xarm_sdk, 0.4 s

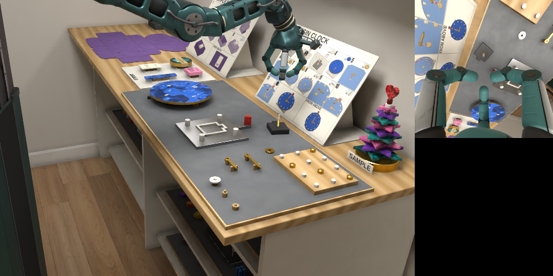R 636 299 1025, 0 1 -100, -96 -28 0, 26, tips 0 -21 137, 18 11 136, -18 11 136. Base. Camera 320 -984 1467, 7 89 -45, 100 -6 4
arm.set_servo_cartesian([635.9, 299.3, 1024.9, 179.9, 0.6, -74.0])
arm.set_gripper_position(147)
arm.move_thumb(0.0, -21.1, 136.8)
arm.move_index(18.3, 10.6, 136.5)
arm.move_middle(-18.3, 10.6, 136.4)
base.move(0.0, 0.0, 0.0)

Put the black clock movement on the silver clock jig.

arm.set_servo_cartesian([635.8, 299.3, 985.8, 179.9, 0.6, -74.0])
arm.set_gripper_position(149)
arm.move_thumb(0.0, -21.0, 136.9)
arm.move_index(18.4, 11.0, 136.6)
arm.move_middle(-18.3, 11.0, 136.5)
